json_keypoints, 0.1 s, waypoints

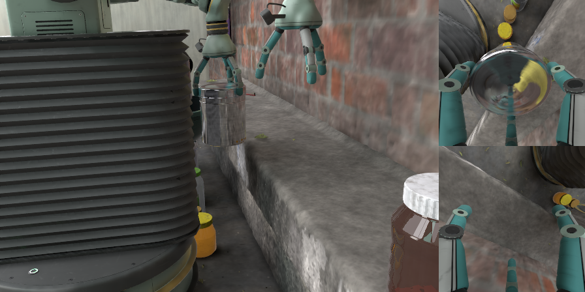R 499 -166 639, 0 0 -100, 0 100 0, 142, tips 0 -82 147, 71 41 147, -71 41 147. L 387 150 569, 5 1 -100, 50 87 3, 130, tips 0 72 147, 64 -37 147, -62 -38 147. Camera 204 -1018 742, 14 95 -28, 99 -15 -4
{"right": {"points": [499.1, -165.9, 758.6, 498.8, -247.1, 638.7, 498.9, -85.0, 638.5], "thumb": [0.0, -81.8, 146.7], "index": [70.7, 40.8, 146.7], "middle": [-70.7, 40.8, 146.7]}, "left": {"points": [381.9, 149.3, 688.8, 424.6, 214.8, 571.0, 350.1, 85.3, 566.9], "thumb": [0.0, 71.9, 147.5], "index": [63.7, -36.7, 146.9], "middle": [-62.3, -37.7, 147.2]}}

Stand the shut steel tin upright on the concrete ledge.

{"right": {"points": [499.1, -165.8, 758.7, 498.9, -246.9, 638.7, 498.9, -84.8, 638.6]}, "left": {"points": [431.3, 102.3, 703.6, 477.3, 166.5, 590.9, 410.3, 50.2, 577.9], "thumb": [0.0, 37.3, 148.5], "index": [16.5, -8.9, 144.0], "middle": [-16.3, -9.0, 144.0]}}
